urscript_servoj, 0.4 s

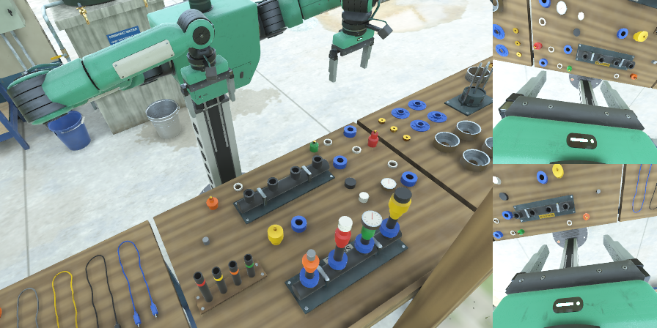R joints 116 43 -85 125 -61 97 -95, 399 -146 475, 0 0 -100, 0 -100 0, 110. L joints 120 58 -98 117 112 -98 60, 475 269 455, 0 0 -100, 0 -100 0, 110. Torso joints 773. Base. Camera 1100 -372 983, -64 27 -72, 49 87 -11
servoj([2.0220, 0.7495, -1.4796, 2.1846, -1.0684, 1.6969, -1.6588]) # right
rq_move(0) # right
servoj([2.0943, 1.0061, -1.7155, 2.0460, 1.9557, -1.7067, 1.0480]) # left
rq_move(0) # left
set_torso([0.773])
set_base([0.000, 0.000, 0.0000])

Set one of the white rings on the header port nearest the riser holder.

servoj([2.0217, 0.7761, -1.4756, 2.1996, -1.0668, 1.6988, -1.6681]) # right
servoj([2.0997, 0.9871, -1.7120, 2.0510, 1.9635, -1.7059, 1.0698]) # left
set_base([0.014, 0.061, -0.0169])
